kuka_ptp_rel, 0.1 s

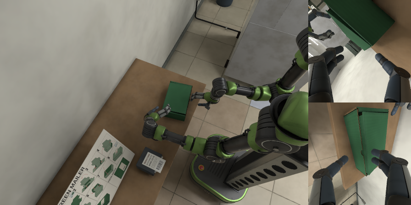R joints -35 -11 119 0 -108 20, 415 -21 913, 62 18 -76, 74 20 64, 55, tips 0 -36 146, 12 36 147, -12 36 147. L joints 15 10 80 46 -72 -144, 563 141 915, -1 -94 -34, 76 21 -62, 76, tips 0 47 146, 12 -46 147, -12 -46 147. Torso joints 693. Base. Camera 254 632 2043, 29 -38 -88, -81 -58 -1

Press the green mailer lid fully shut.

R: PTP_REL {A1 0.54, A2 1.00, A3 -2.24, A4 0.01, A5 1.24, A6 -0.55}
R: GRIP(55.7)
L: GRIP(76.1)
